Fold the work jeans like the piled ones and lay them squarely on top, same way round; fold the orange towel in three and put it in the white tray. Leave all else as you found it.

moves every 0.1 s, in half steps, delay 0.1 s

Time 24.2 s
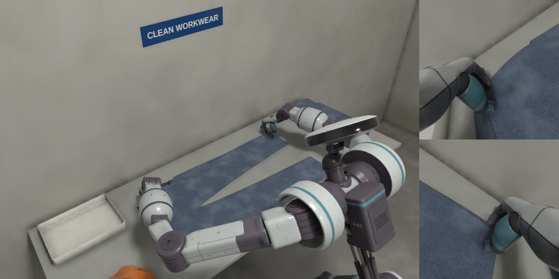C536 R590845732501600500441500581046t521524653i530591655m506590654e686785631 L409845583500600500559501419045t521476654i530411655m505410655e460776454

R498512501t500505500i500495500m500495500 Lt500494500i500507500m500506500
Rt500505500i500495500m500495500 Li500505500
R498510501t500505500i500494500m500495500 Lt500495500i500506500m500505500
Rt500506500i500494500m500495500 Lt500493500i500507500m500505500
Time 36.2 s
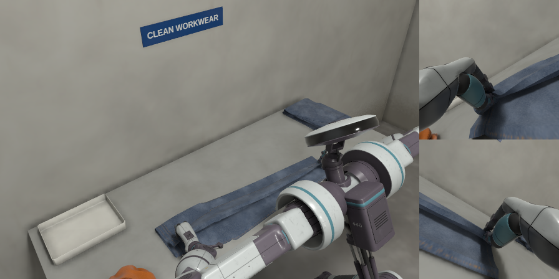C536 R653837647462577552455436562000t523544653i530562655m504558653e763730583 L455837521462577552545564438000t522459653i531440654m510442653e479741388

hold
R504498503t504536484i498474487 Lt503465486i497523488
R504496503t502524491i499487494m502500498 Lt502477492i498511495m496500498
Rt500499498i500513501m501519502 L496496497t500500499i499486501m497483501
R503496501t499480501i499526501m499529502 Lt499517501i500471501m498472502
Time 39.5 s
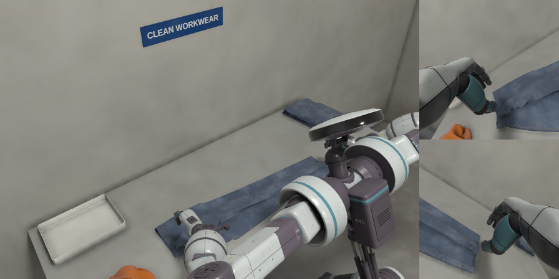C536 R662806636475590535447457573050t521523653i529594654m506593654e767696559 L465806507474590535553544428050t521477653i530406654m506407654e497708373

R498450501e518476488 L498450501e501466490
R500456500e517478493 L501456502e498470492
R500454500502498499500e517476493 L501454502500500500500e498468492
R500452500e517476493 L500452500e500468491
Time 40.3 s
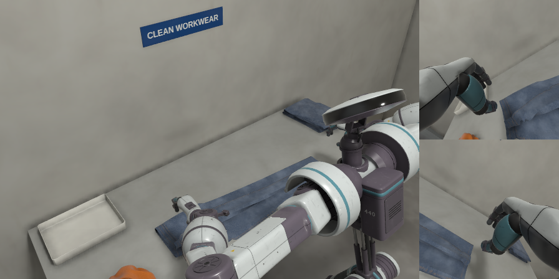C536 R661786636474590536447455572050t521523653i529594654m506593654e775687554 L465786507473590536553545428050t521477653i530406654m506407654e497694368

R501488497496500497500e512496509 L501490497496500497500e492488498
R501502497496500497500e505500509 L502502499e492496502
Re500500504 L500506500497500499500
L502506499
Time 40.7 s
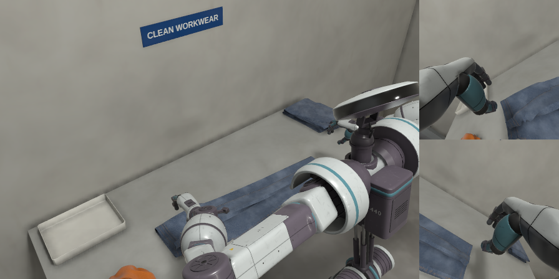C536 R662786635475591534446458573050t521523653i529594654m506593654e777686556 L466786506475591534554542427050t521477653i530406654m506407654e495692368

hold
hold
R496498497499500498500t500497500i500502500m500502500 L502498504499500498500t500502500i500498500m500498500
R489498497t500494500i500506500m500506500 L501500506t500506500i500495500m500494500
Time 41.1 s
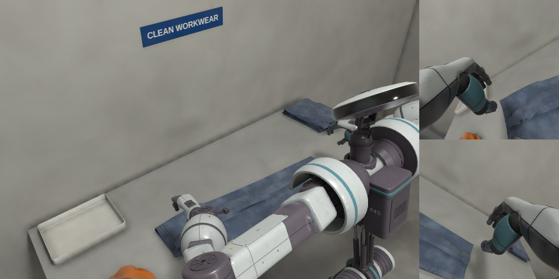C536 R662785635475591534446458573051t521522653i529594654m506594654e777685556 L466785506475591534554542427051t521478653i530406654m506406654e496692368

R477498496496500497500t500491500i500509500m500509500 L501504511496498497500t500509500i500491500m500491500
R467498493493500495500t500489500i500510500m500511500 L501504515493498495500t500511500i500490500m500490500
R456500490491500491500t500489500i500511500m500511500 L503506523492498493500t500511500i500489500m500489500
R448500487489500492500t500489500i500511500m500511500 L505508527489498492500t500511500i500489500m500489500
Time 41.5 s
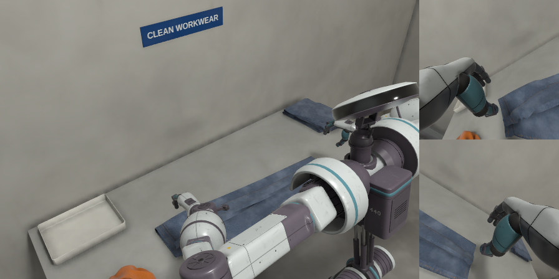C536 R657785634478593531445462575072t521512653i529604654m505605655e775685560 L466786509477593530556538426071t521488653i530396654m506396654e494693370

R436502483486500492500t500489500i500511500m500510500 L507512530487496489500t500511500i500489500m500489500
R427502478485500490500t500489500i500510500m500510500 L507514533484496488500t500511500i500490500m500489500
R419506476483498486500t500489500i500510500m500510500 L508520539482496487500t500511500i500490500m500490500
R414510476482498484500i500506500 L508522544481496485500
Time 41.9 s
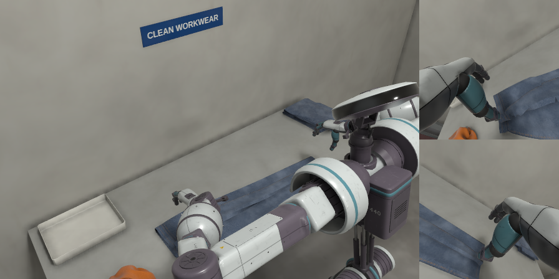C536 R641786629486597520443476578104t521496653i530621655m505620655e768694576 L468790516485597518561524424104t521504653i530380654m506380655e486702378

R410514474481498485500 L509524545481496485500
R410516474482500487500 L510524543482496487500
R413516474484500488500 L510526540483496486500
R418520474484500488500 L508528539483494486500
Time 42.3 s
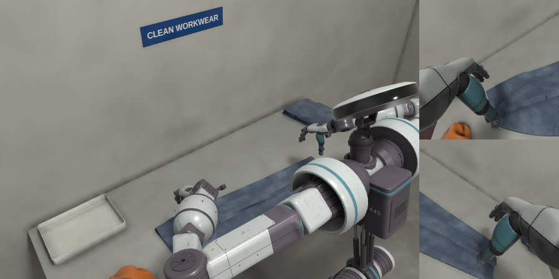C536 R623790623495600506441492580110t521492653i530623655m505623655e756720592 L470795524495600505565507424110t521507653i530377654m506377655e479717389

R419522473484500488500e410606565 L507530537484496488500
R422526474486498487500 L507530535485496490500
R426528477487498489500 L507532533485496490500
R430530476488500491500 L507532530488498491500
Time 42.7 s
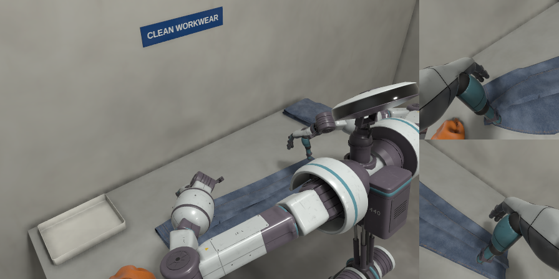C536 R607795617504600495441506580110t521492653i530623655m505623655e737740604 L472802531504600494567493426110t521507653i530377654m506377655e475730401

R436532478489500492500 L506534528488498491500
R437534477491500491500 L504534525489496492500
R440536478491500491500 L506536524490498494500
R443536479492500493500 L504538520492498493500
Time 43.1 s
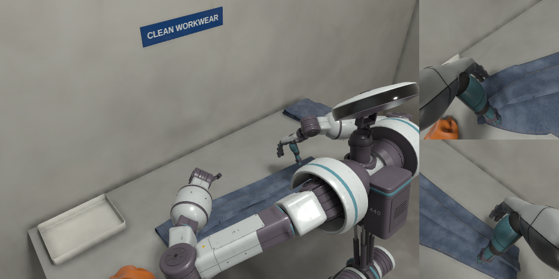C536 R595802613509599488441515580110t521492653i530623655m505623655e723751609 L473808536509599487568484429110t521507653i530377654m506377655e473736408

R447540479493500495500 L503538519492498493500
R452542478493500495500e440536507 L501538515493498495500
R456542478494500497500e446532505 L502536512
R459542479496500497500e451532502 L503538510496498497500
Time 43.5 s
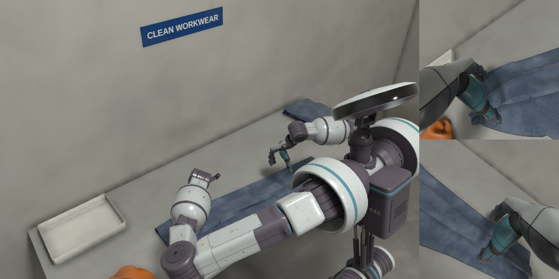C536 R584810608514597482442523578110t521492653i530623655m505623655e709760611 L474817539514597481568476431110t521507653i530377654m506377655e473743416

R462544480496500497500 L503540505
R464544481 L500540504
R467544481 L500540504500500500500
R473546480500500500500 L501540502
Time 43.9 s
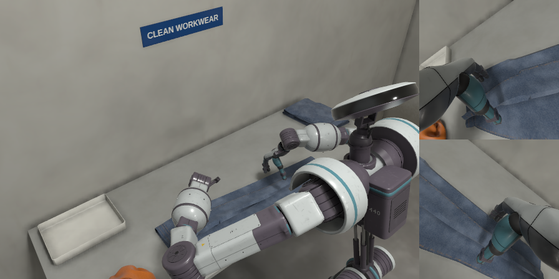C536 R576821603515597479443526578110t521492653i530623655m505623655e697769611 L475826540515597479568474431110t521507653i530377654m506377655e473749420

R480548484 L500536500
R483548486 L502534499
R487546489 L500532500
R490544490 L500528500e502504504
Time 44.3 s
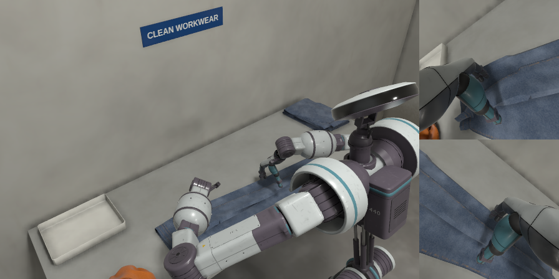C536 R572831600516597479443526578110t521492653i530623655m505623655e694775608 L475833540515597479568474431110t521507653i530377654m506377655e474752420

R492536493 L500522500
R495526496 L500516500
R498520496 L500512500
R499512498 L500506500
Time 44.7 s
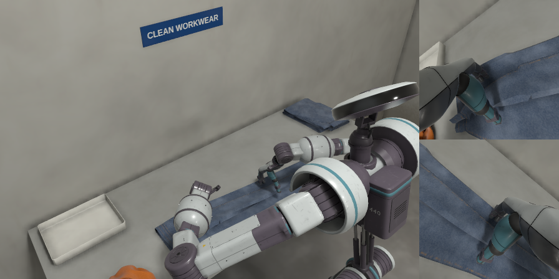C536 R571837599516597479443526578110t521492653i530623655m505623655e693777606 L475837540515597479568474431110t521507653i530377654m506377655e475752421

hold
L500502500
R500500500
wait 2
R500502500 L500502500
